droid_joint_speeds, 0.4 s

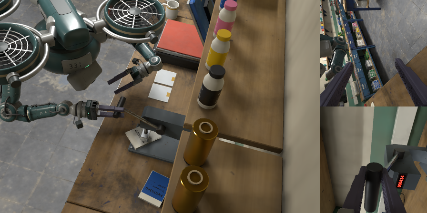R joints 22 29 -56 119 -6 -13 -51, 354 83 279, 57 82 7, 5 5 -100, 26. L joints -37 36 26 119 111 -96 -1, 129 159 166, -8 -92 -37, 3 37 -93, 80. Torso joints 629. Camera 1073 -298 1366, -49 39 -78, 51 85 11

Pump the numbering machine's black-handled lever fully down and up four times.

[1.31, -0.13, -0.32, 0.12, 1.30, -1.26, 0.06, 1.00, -0.01, 0.00, 0.00, 0.00, 0.00, 0.00, 0.00, 0.00, 0.000]
